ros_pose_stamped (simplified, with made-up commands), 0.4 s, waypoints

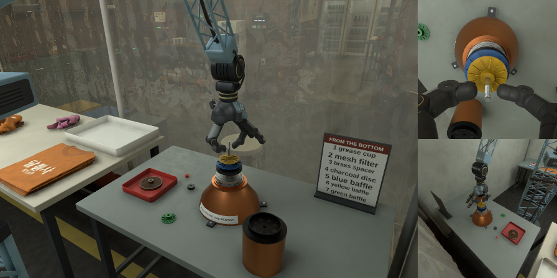R 486 -539 239, 1 -1 -100, 69 -72 1, 26, tips 0 -26 158, 30 121 160, 0 23 160, -30 120 161. Camera -402 -689 693, 88 22 -42, 22 -97 -3
pose: {position: {x: 0.4864, y: -0.5386, z: 0.2391}, orientation: {x: 0.928, y: 0.373, z: 0.001, w: 0.004}}
gripper: {position: 0.0257}
thumb: {thumb_x: 0.0000, thumb_y: -0.0259, thumb_z: 0.1576}
index: {index_x: 0.0303, index_y: 0.1211, index_z: 0.1602}
middle: {middle_x: 0.0000, middle_y: 0.0231, middle_z: 0.1598}
ring: {ring_x: -0.0303, ring_y: 0.1201, ring_z: 0.1607}

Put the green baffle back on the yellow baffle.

pose: {position: {x: 0.4722, y: -0.5127, z: 0.3030}, orientation: {x: 0.948, y: 0.319, z: 0.000, w: 0.002}}
gripper: {position: 0.0255}
thumb: {thumb_x: 0.0000, thumb_y: -0.0259, thumb_z: 0.1577}
index: {index_x: 0.0303, index_y: 0.1256, index_z: 0.1564}
middle: {middle_x: 0.0000, middle_y: 0.0233, middle_z: 0.1597}
ring: {ring_x: -0.0303, ring_y: 0.1247, ring_z: 0.1568}
